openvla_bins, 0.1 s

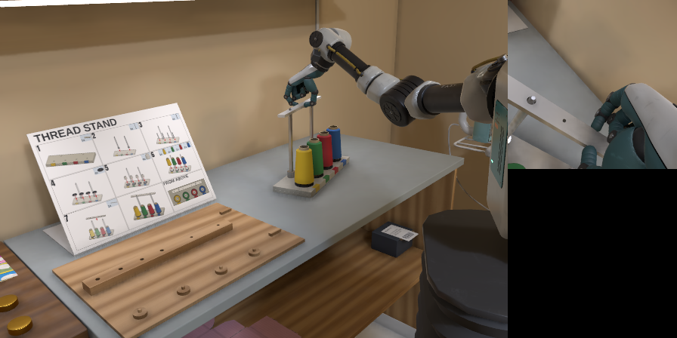R 145 -188 1404, 5 94 34, -86 -13 49, 9, tips 17 29 107, 18 61 108, 6 45 62, -10 43 56, -22 42 51. Base. Camera 523, -5 -94 -34

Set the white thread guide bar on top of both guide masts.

128 128 128 128 128 128 0 128 128 128 128 129 129 128 128 128 128 128 128 128 128 128 128 128 128
